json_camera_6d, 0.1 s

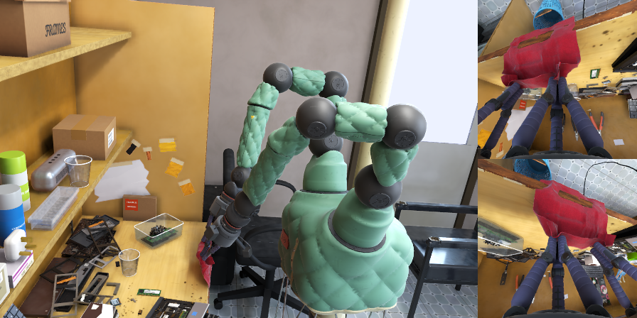R -109 268 1373, -49 86 10, 75 48 -45, 4. L -106 301 1287, -54 71 45, 8 58 -81, 4. Camera 829, 8 -93 -35
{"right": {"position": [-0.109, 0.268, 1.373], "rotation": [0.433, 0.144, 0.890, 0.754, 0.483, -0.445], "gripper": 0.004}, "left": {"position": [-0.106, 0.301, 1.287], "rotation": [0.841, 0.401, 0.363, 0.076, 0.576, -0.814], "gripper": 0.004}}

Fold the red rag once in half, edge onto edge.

{"right": {"position": [-0.157, 0.274, 1.373], "rotation": [0.433, 0.145, 0.890, 0.752, 0.486, -0.445], "gripper": 0.000}, "left": {"position": [-0.154, 0.307, 1.287], "rotation": [0.839, 0.404, 0.364, 0.076, 0.576, -0.814], "gripper": 0.000}}
